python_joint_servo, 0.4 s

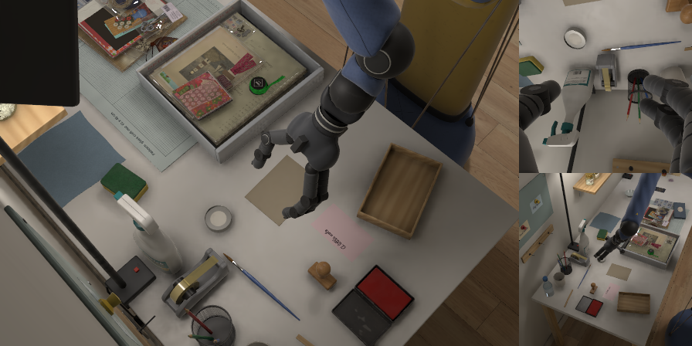R joints 121 -9 -123 102 -66 -5 116, 769 170 249, 52 -15 -84, 18 98 -6, 96, tips 0 -65 177, 15 54 178, -15 54 178. Torso joints 702. Camera 1109 531 1317, -28 -34 -90, -72 70 -4
arm.servo_j([2.104, -0.154, -2.153, 1.774, -1.146, -0.084, 2.032])
arm.gripper.move(0.096)
arm.move_thumb(0.000, -0.065, 0.177)
arm.move_index(0.015, 0.054, 0.178)
arm.move_middle(-0.015, 0.054, 0.178)
torso.move(0.702)

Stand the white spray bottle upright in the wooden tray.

arm.servo_j([2.076, -0.229, -2.290, 1.755, -1.241, -0.330, 2.218])
arm.gripper.move(0.074)
arm.move_thumb(0.000, -0.049, 0.177)
arm.move_index(0.015, 0.046, 0.178)
arm.move_middle(-0.015, 0.046, 0.178)
